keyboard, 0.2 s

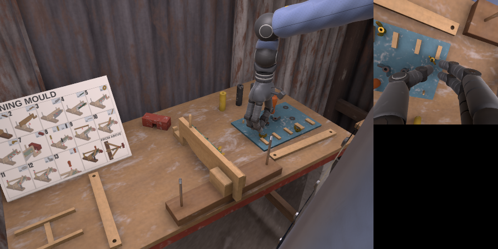R 253 707 958, 0 99 -13, -73 -9 -67, 10, tips 0 -17 176, 15 15 178, -15 16 178. Base. Camera 1593, -2 59 81, 100 3 0

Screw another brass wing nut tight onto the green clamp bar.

> f10 w2 i1 e4
